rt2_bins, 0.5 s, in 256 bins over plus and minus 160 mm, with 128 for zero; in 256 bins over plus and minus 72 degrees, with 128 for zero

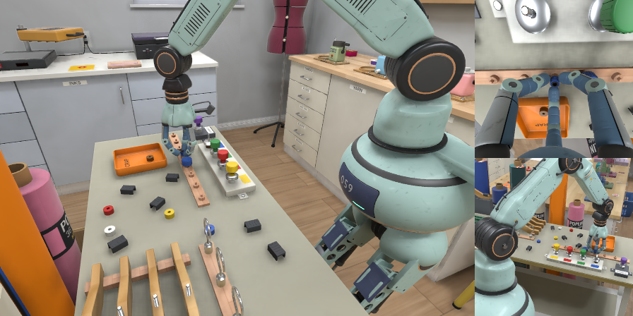R 472 -246 32, 0 0 -100, 42 91 0, 16, tips 0 -15 147, 15 8 147, -13 8 147. Base. Camera 507 478 412, -23 -84 -50, -96 26 1

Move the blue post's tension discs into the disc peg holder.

0 114 124 168 128 128 128 182 128 120 128 134 132 128 120 133 128 128 128 128
